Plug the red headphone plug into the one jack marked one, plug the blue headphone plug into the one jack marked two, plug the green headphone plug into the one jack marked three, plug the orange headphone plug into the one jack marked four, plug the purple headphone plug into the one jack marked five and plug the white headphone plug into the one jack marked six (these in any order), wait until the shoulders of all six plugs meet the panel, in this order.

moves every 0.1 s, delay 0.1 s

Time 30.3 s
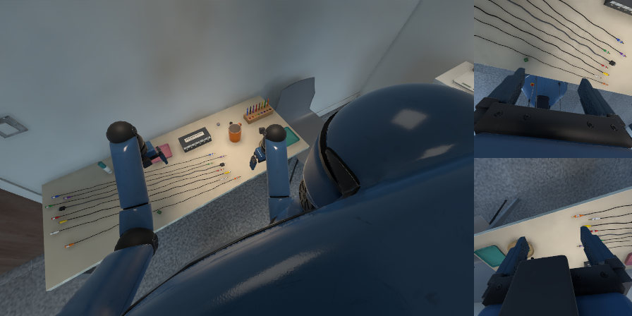C558 R529689358491599507410495457094e537654278 L416667340501600506582496557094e435636264

hold
B502500500
B506500500
B511500500
B517500500
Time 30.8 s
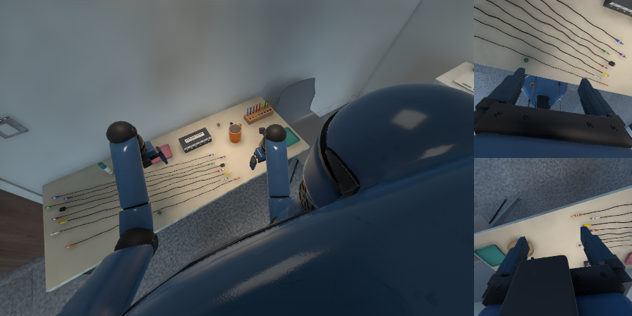C558 R528689359491599507410495457094e537654278 L415667340501600506582496557094e434636264

B523500500
B527500500
B530500500
B532500500
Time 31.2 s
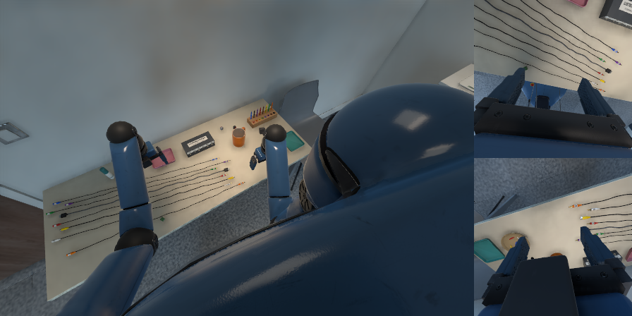C558 R529689358491599507410495457094e538654276 L416667340501600506582496557094e436636263

B533500499
B533500499
B533500500
B532500500
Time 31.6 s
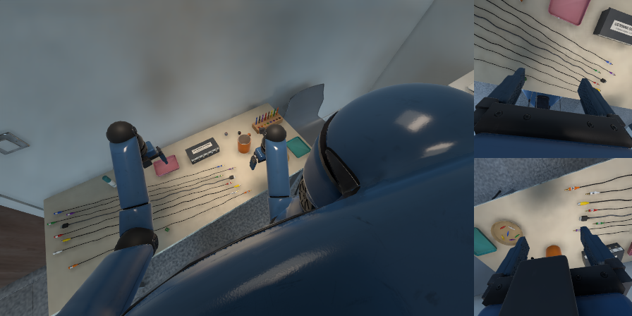C558 R529689358491599507410495457094e538654276 L416667340501600506582496557094e436636263

B529500500
B525500500
B521500500
B516500500
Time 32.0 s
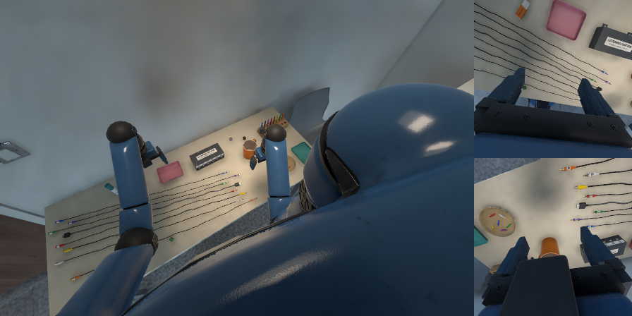C558 R529689358491599507410495457094e538654276 L416667340501600505582496557094e436636262

B510500500
hold
hold
hold
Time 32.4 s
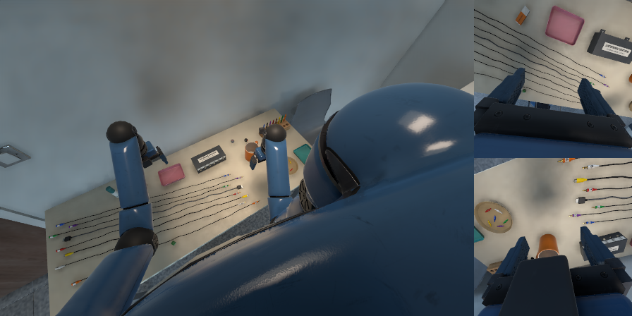C558 R529689358491599507410495457094e538654277 L416667340501600505582496557094e435636263

hold
hold
hold
R491507507501491498500
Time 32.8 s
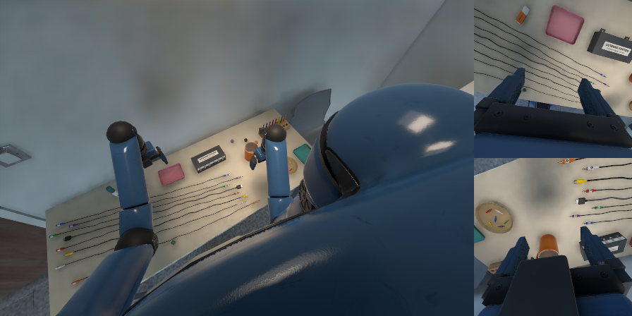C558 R529689358491599507410495457094e537654278 L415667340501600506582496557094e434636264

R481515512502481495500
R471522516504471492500
R463526517504464490460
R458529515504460490460
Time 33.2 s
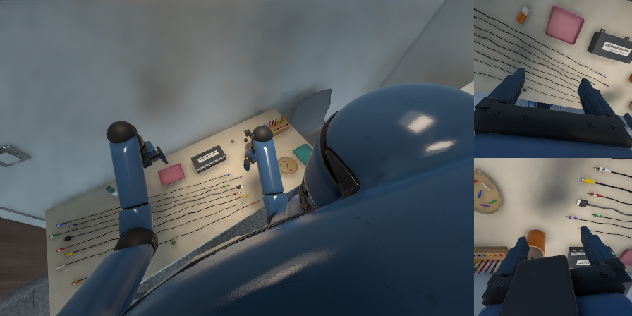C558 R519697364498600509429505430094e536654281 L415667340501600506582496557094e434636264

R456531511504459490460
R456533506505460489500
R458535502505461490500
R463534499503464491460
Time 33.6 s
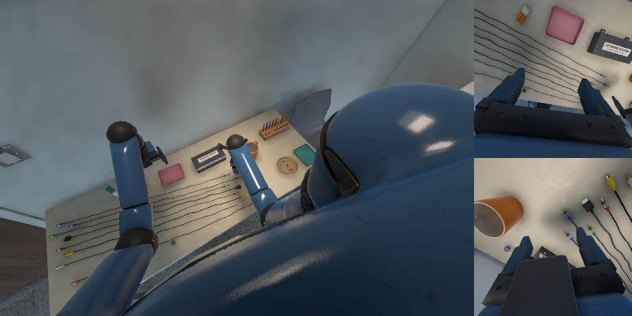C558 R500711368507598516484517403073e531653286 L416667340501600506582496557094e435636264

R468531497503470493460
R476525496503477495463
R484520496502484496500
R491510498501492498500
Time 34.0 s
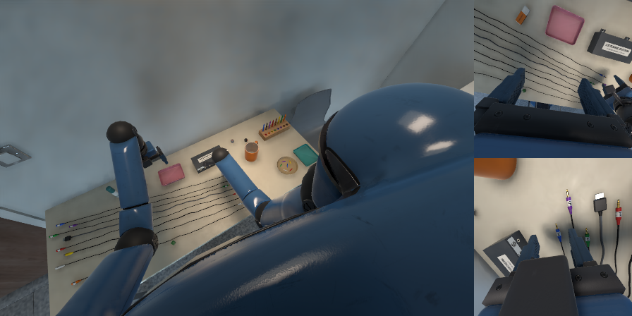C558 R488724367510597524526520406052e527652288 L416667340501600506582496557094e435636264

hold
hold
hold
hold
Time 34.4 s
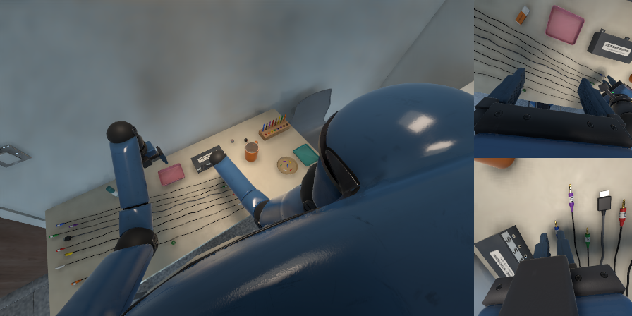C558 R486725366510596524531520407017e526652288 L416667340501600506582496557094e435636264

hold
R498506500495500498500
R496513499491500495500
R495515499489500494500
R496515499489500494500
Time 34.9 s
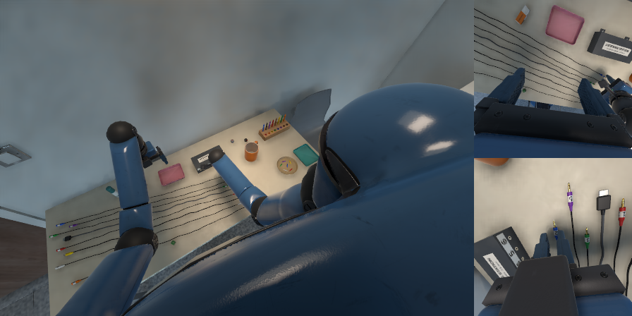C558 R485728367513597518531513406017e523651293 L415667340501600506582496557094e434636264

R498513500492500496500
R500511499496500498500
R500509499
R500506499
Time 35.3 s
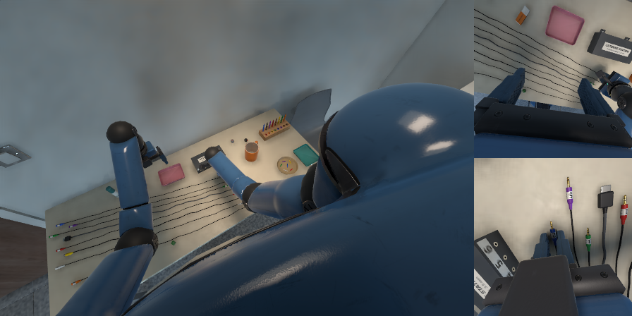C558 R485734366520598506531500405017e516647302 L416667340501600506582496557094e435636264

R500503499
hold
hold
R501503499500500500483
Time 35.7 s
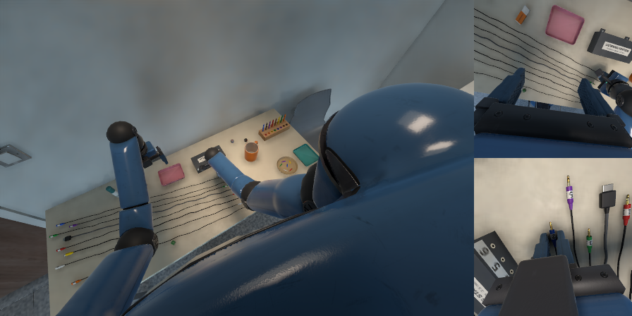C558 R484736366520598506531500405017e515646303 L415667340501600506582496557094e434636264

hold
hold
hold
hold
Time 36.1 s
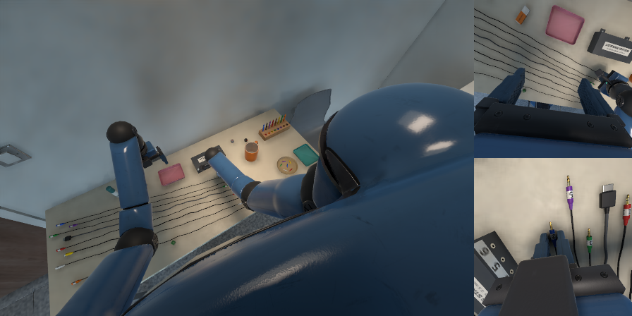C558 R484735366520598506531500405014e516646303 L415667340501600506582496557094e434636264

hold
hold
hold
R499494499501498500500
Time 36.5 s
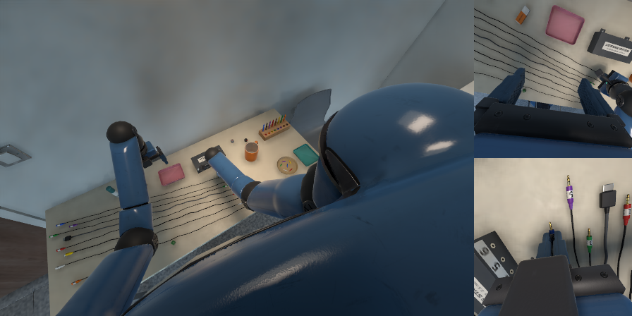C558 R484735366519598507531500405008e516646303 L415667340501600506582496557094e434636264

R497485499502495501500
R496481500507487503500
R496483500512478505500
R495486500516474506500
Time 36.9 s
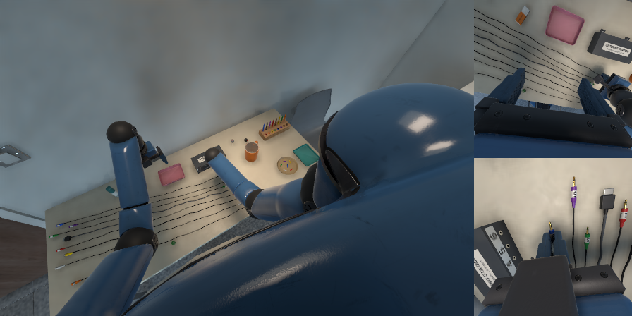C558 R483730366515598516545508411009e519649297 L416667340501600505582496557094e435636264

R494487500517474505500
R492489499517474503500
R490491499516473502500
R489492499514473499500
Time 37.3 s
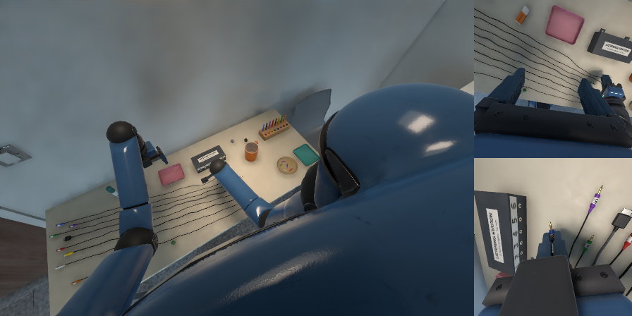C558 R480724366497591542574530440008e529653282 L415667340501600506582496557094e434636264

R488493498511472496500
R486495497507472493500
R485498497504472490500
R485499497500472488500
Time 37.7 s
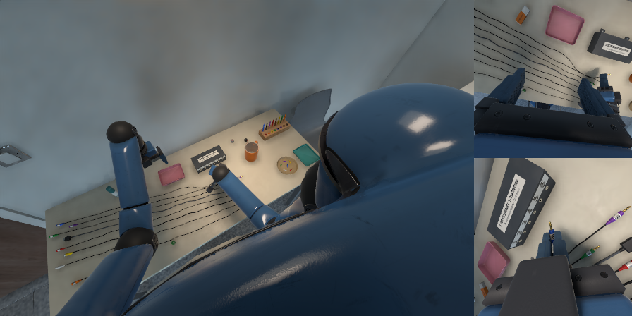C558 R474722365484585550594529480008e534654276 L415667340501600506582496557094e434636264

R486501497496473487500
R486503497492474486500
R486504497490474486500
R486507499489474487500
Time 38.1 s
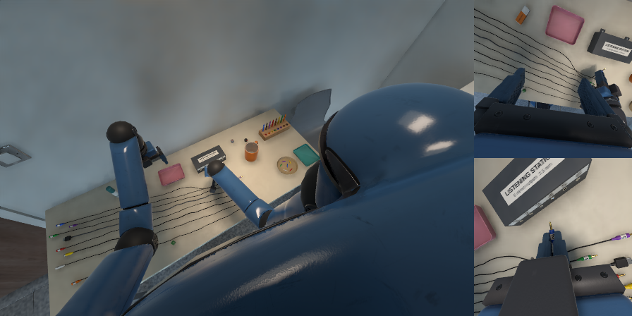C558 R468723363483592537598510519008e530654281 L416667340501600506582496557094e435636264

R486510501489475488500
R489514504492481491500
R492516507495488495500
R494511508
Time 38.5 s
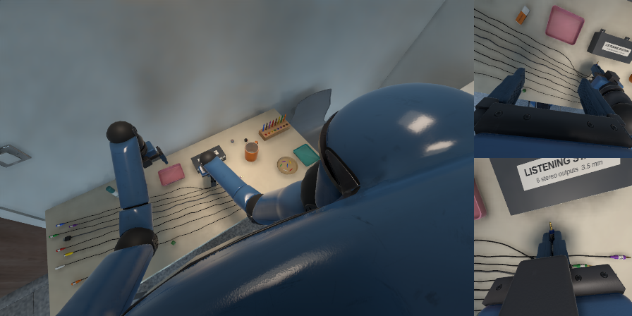C558 R463728364489598519587500549008e520650293 L416667340501600506582496557094e435636264

R494505509
hold
hold
hold
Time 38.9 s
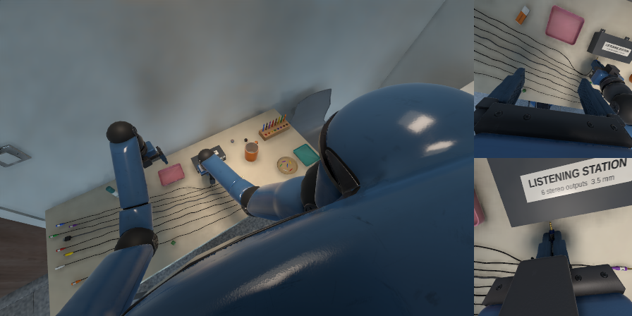C558 R460731367489598518586500551008e515648299 L416667340501600506582496557094e435636264

hold
R498500502
R497499504
R497499504
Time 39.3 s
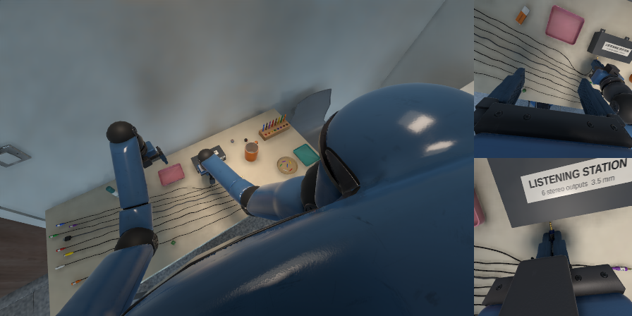C558 R460731368489598518586500551008e515647299 L415667340501600506582496557094e435636264

R497499504
R497500504
R497500504
R498499504
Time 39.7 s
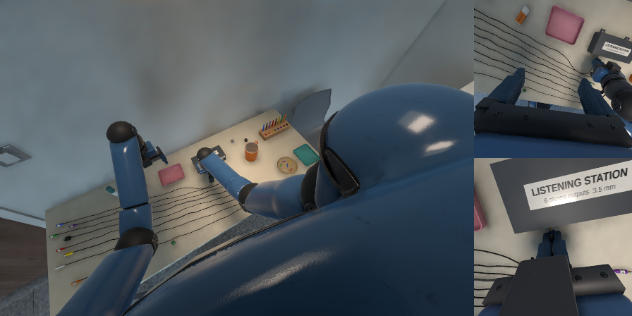C558 R459731370490598518586500551008e513646301 L416667340501600506582496557094e435636264

hold
hold
R497500505500500500500
R495500509
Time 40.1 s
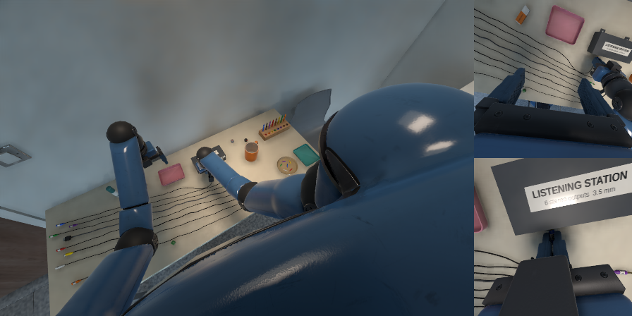C558 R458731370490598517586500551008e513646302 L416667340501600506582496557094e435636264

R494500510
R493500512
R494500510
hold
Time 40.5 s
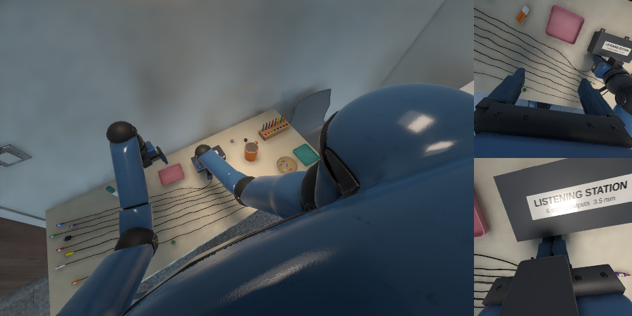C558 R457731373491598516586500551008e509643307 L415667340501600506582496557094e434636265

hold
hold
R498500504
R500500500 L499501502
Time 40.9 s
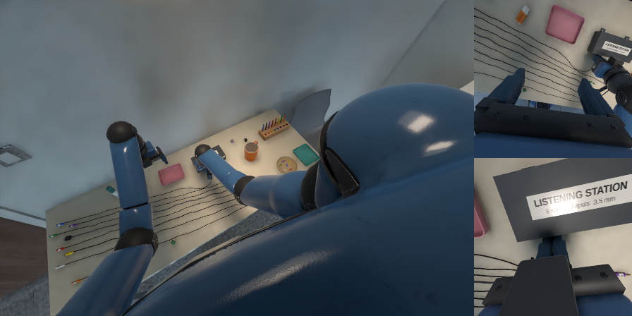C558 R457731373491598516586500551008e509643307 L415667340501600506582496557094e434636265

R500500499
R500499499
hold
hold
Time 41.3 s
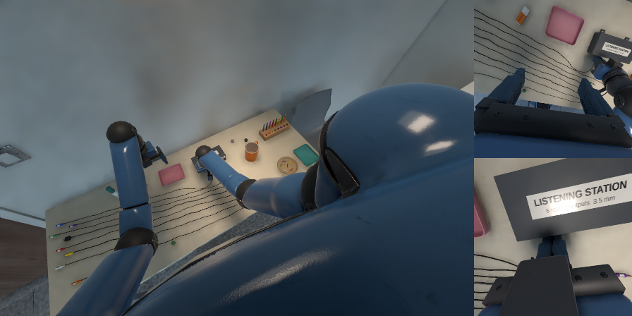C558 R458731371490598517586500551008e511645304 L416667340501600506582496557094e435636264

R500499499500499500514
R500499499500499500509
R500499499500500500500
hold
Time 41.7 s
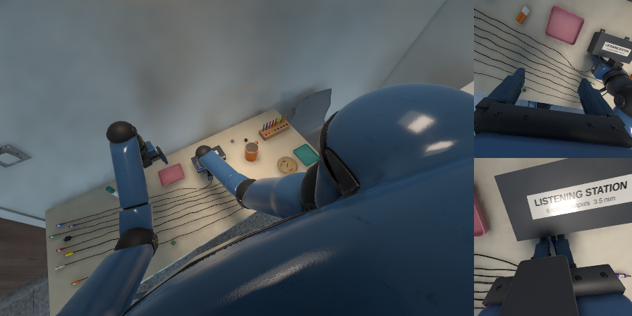C558 R458731371490598517586500551022e511645304 L416667340501600506582496557094e435636264

hold
hold
hold
hold
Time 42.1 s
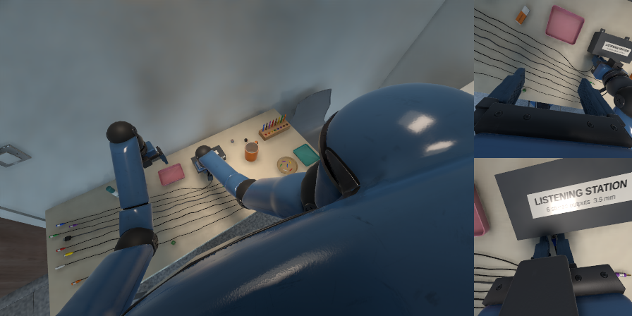C558 R458731372490598517586500551017e511645304 L416667340501600506582496557094e435636264

R501499500
R502491498
R504482496501502501500
R511480495505510504500
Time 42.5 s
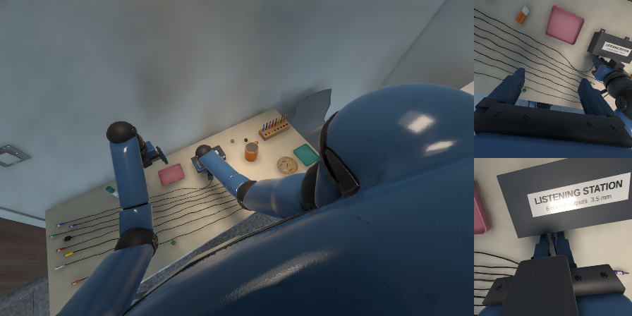C558 R458728371490598517586500551017e512645303 L416667340501600506582496557094e435636264

R519482495509519508500
R524488496511524511500
R525493497511526513500
R525497498510526513500
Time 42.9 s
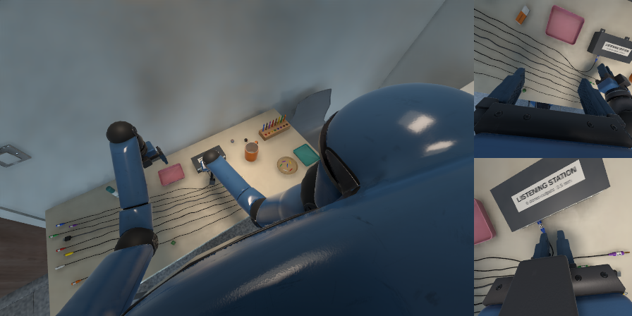C558 R466721369485593534597507525017e523651290 L416667340501600506582496557094e435636264

R524498498509526513500
R523499497506527513500
R524499496503528513500
R524500497499528511500
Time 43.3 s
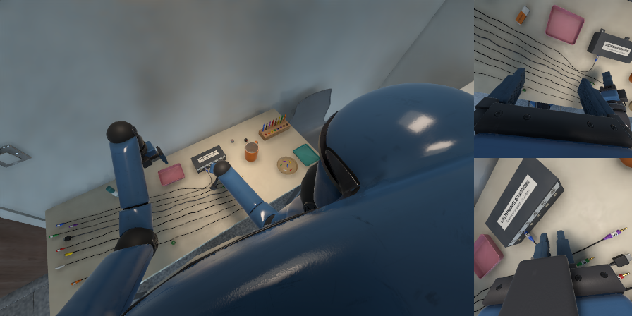C558 R477720368484585550596526487017e533654278 L416667340501600506582496557094e435636264

R523502496495528509500
R522504496491528505500
R522505496488528502500
R521505496486527500500
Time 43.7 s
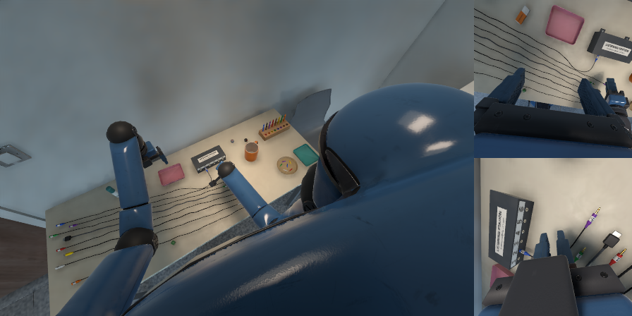C558 R487721367495589546578532446017e535654275 L416667340501600506582496557094e434636264

R521506495484526498500
R521506495484526497500
R522507495484525496500
R522508494486522496500
